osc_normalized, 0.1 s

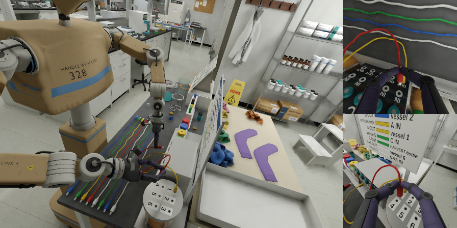R 556 -219 253, 73 57 -37, 64 -76 9, 1, tips 0 -9 146, 0 9 146. L 454 25 98, 16 -23 -96, -23 94 -27, 0, tips 0 8 146, 0 -9 147. Base. Camera 625 -572 752, -16 81 -57, 94 30 16

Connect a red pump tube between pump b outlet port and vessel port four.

[0.011, 0.007, -0.072, 0.059, -0.048, -0.046, 1.00, 0.000, 0.000, 0.000, 0.000, 0.000, 0.000, 0.031, -0.044, -0.067, 0.024, -0.119, -0.039, 1.00, 0.000, 0.000, 0.000, 0.000, 0.000, 0.000, 0.000, 0.000, 0.000]
